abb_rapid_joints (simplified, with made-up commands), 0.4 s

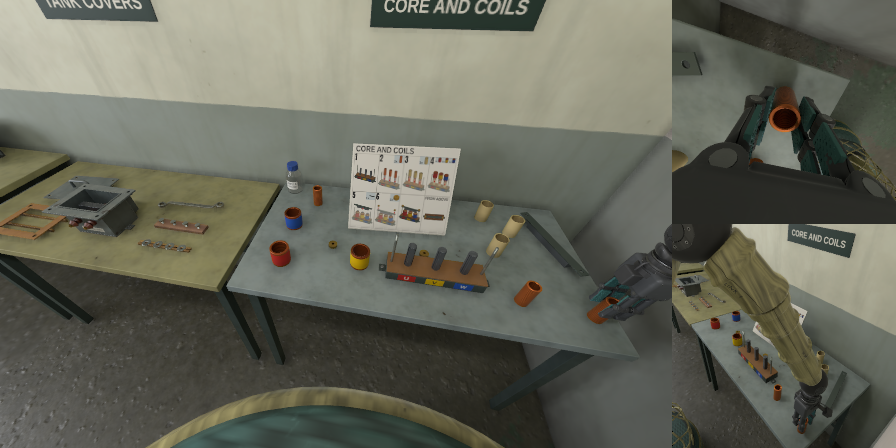R joints 149 29 -24 112 -19 -28 -109, 575 -577 62, 0 1 -100, -100 0 0, 33. Torso joints 475. Base. Camera 132 14 641, 72 13 -68, 18 -98 0
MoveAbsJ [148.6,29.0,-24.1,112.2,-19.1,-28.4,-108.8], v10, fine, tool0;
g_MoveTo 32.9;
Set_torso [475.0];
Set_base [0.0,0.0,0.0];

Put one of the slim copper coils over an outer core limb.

MoveAbsJ [154.1,25.7,-23.8,113.7,-18.2,-33.3,-107.4], v200, fine, tool0;
g_MoveTo 27.1;
Set_base [0.2,0.0,0.0];
